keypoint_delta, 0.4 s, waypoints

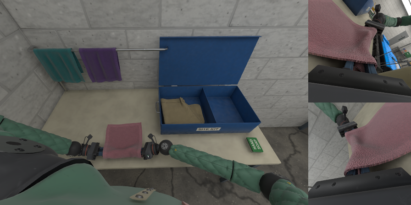R -125 825 298, -95 32 -3, 15 52 84, 9. L -279 829 301, 94 33 3, 20 -51 -83, 26. Base. Head 20 49. Camera 859, 0 76 65, 100 0 0

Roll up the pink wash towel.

R499499499502503504500498497 L464493498 B500500500
